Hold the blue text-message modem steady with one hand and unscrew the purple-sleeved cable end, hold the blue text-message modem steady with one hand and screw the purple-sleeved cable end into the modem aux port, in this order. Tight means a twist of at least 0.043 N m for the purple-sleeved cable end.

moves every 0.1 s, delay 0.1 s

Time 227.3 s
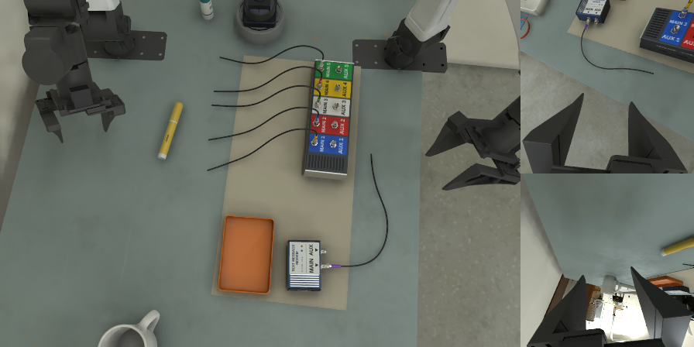C574 R419706329501573431586534537075 L581710313459579455484542589075

hold
L495499497499503498500
L488497491499507495500
L478493483497514490500
L469489474496522484500
L461489469495527480500
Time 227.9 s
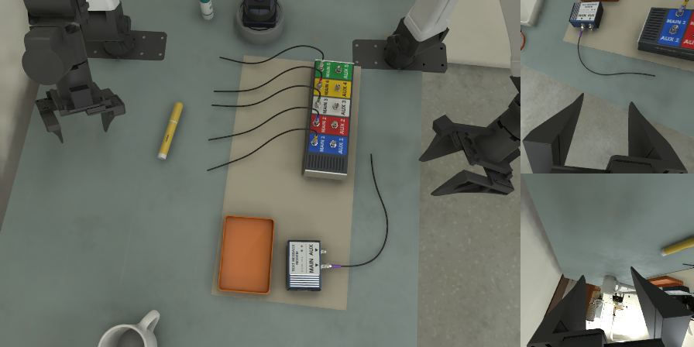C574 R419706329501573431586534537075 L574708308461582458500546589075

L458490469495529479500
L457493472496530479500
L457495472496530479500
L456497472496530479500
L457499473496531479500
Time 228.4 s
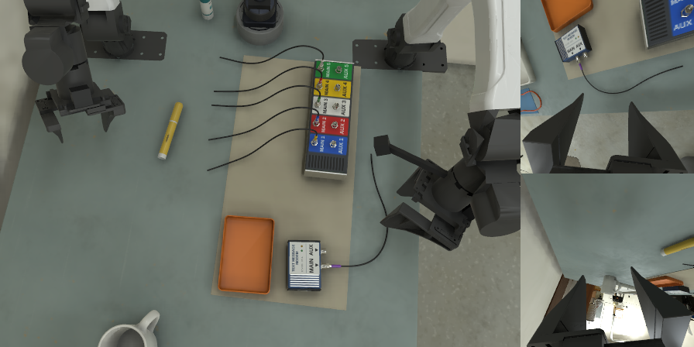C574 R419706329501573431586534537075 L553704292473590465556544570075

L456503472496531479500
L456507470496530479500
L457513470497529479500
L458518470497529479500
L463522475498526481500
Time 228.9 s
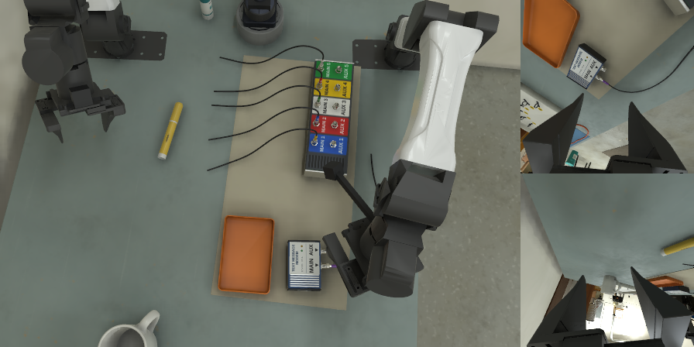C574 R419706329501573431586534537075 L531706275489593465593522529075

L468524481499523483500
L477521488500517487500
L485517494501511491500
L491512498501507494500
hold
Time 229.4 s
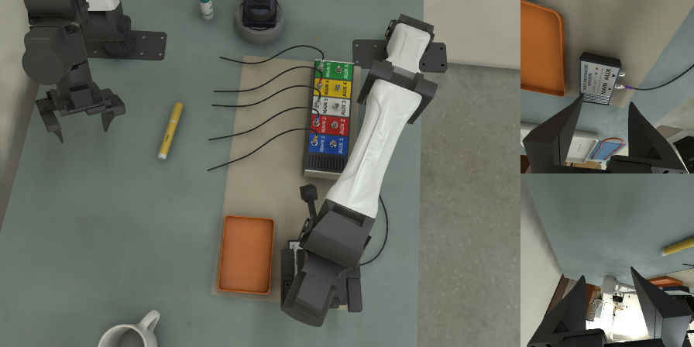C574 R419706329501573431586534537075 L518714267498593463600502499075

hold
L503499504502500499500
hold
hold
L494491494498499502500
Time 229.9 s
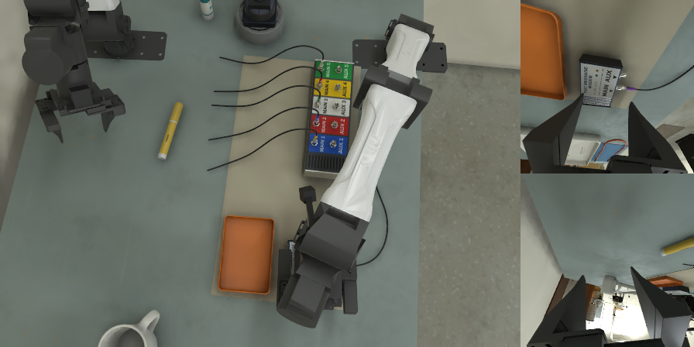C574 R419706329501573431586534537075 L519718268499594466600500498075

L490489489497497504500
L490501488497496504500
L492522491500497502500
L495531494
L497525493
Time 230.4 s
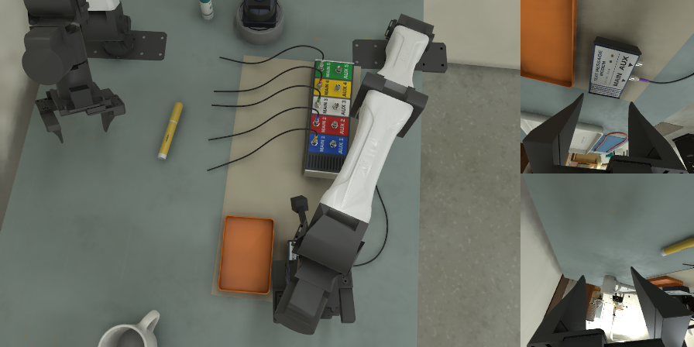C574 R419706329501573431586534537075 L515719262496592461600505502075

L497516495
L497513498
L499510500
L499508501
L499507501501500501475
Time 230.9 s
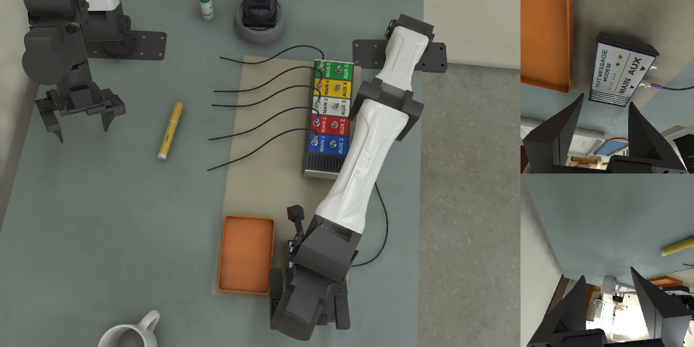C574 R419706329501573431586534537075 L514724260496592460600505502075

L500505500501500501500
hold
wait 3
L499502501501500500513
hold
hold
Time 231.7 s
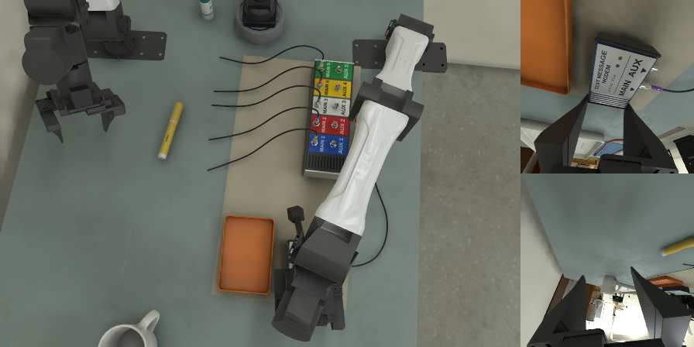C574 R419706329501573431586534537075 L514725260496592461600505502066

L500502500
L499503501
L499506503
L501510505
L500511507
L499505505
